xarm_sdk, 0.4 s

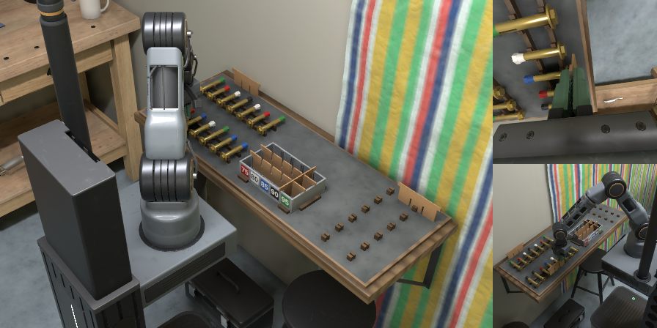R 340 336 112, 0 0 -100, -100 -1 0, 2. Base. Camera -513 -939 1216, 50 58 -65, 76 -65 1
arm.set_servo_cartesian([340.1, 336.3, 111.9, -179.7, -0.2, -89.2])
arm.set_gripper_position(20)
base.move(0.0, 0.0, 0.0)

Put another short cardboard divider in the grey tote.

arm.set_servo_cartesian([346.3, 298.1, 157.3, -180.1, -0.1, -96.8])
arm.set_gripper_position(2)
